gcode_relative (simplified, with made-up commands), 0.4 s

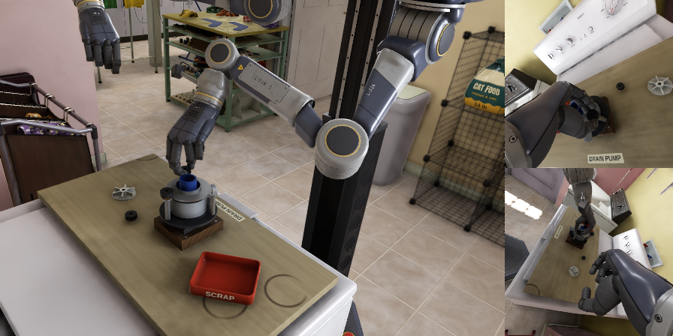R 480 -327 273, 0 0 -100, 22 98 0, 16, tips 17 25 107, 17 68 108, 6 43 74, -10 40 66, -22 39 60. L 476 -47 143, 0 0 -100, -97 -26 0, 17, tips 15 -29 125, 24 -61 126, 6 -62 125, -10 -43 56, -22 -42 51. Base. Camera 913 550 567, -64 -59 -49, -71 70 7

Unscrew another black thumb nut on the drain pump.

T1 G91 G1 X-0.2 Y-0.3 Z0.0
T2 G91 G1 X1.2 Y-0.5 Z1.2 A-0.2 B-0.2 C-18.4 S20.1
T2 M100 (thumb) -3.4 13.0 3.0
T2 M100 (index) 1.6 -9.6 2.2
T2 M100 (middle) 0.0 -6.9 1.9
